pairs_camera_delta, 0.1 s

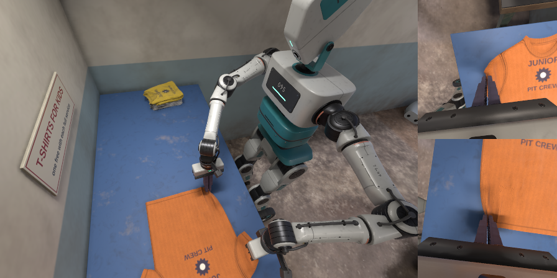R -5 233 906, -1 77 64, -94 21 -26, 4. L 175 422 710, -8 65 76, -94 20 -27, 5. Base. Camera 858, 8 -65 -76

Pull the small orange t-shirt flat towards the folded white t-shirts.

R: position x=+2 y=-3 z=-2 grip=-4 | L: position x=-7 y=-11 z=-17 rotation rx=-0.1 ry=+0.2 rz=+0.0 grip=+1 | base forward=+0 left=+0 turn_left=+0.0
